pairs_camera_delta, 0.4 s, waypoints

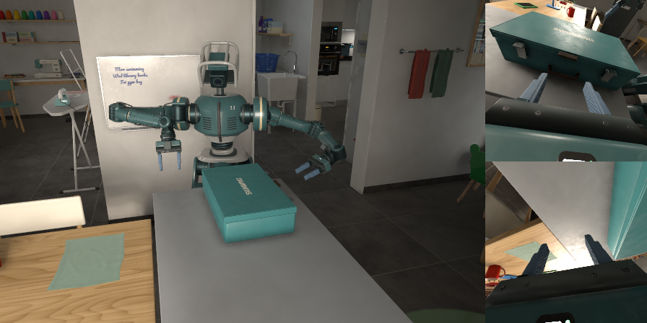R -330 27 1580, 9 99 -13, 99 -8 9, 70. L 277 56 1608, -86 47 -17, -36 -34 87, 70. Base. Camera 1550, 0 -93 -36

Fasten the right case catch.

done
